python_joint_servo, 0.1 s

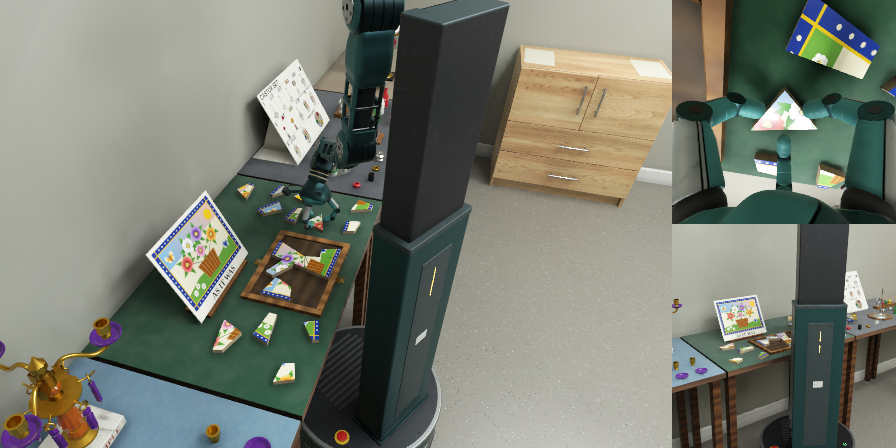R joints 24 2 65 28 -96 43, 310 -49 15, 0 0 -100, 32 -95 0, 47, tips 0 -32 137, 27 16 136, -28 16 137. Torso joints 834. Base. Camera -591 751 952, 56 -55 -62, -69 -72 2
arm.servo_j([0.427, 0.043, 1.132, 0.491, -1.677, 0.749])
arm.gripper.move(0.047)
arm.move_thumb(0.000, -0.032, 0.137)
arm.move_index(0.027, 0.016, 0.136)
arm.move_middle(-0.028, 0.016, 0.137)
torso.move(0.834)
base.move(0.000, 0.000, 0.000)

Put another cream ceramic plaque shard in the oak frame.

arm.servo_j([0.427, 0.054, 1.093, 0.489, -1.653, 0.735])
arm.move_index(0.028, 0.016, 0.137)
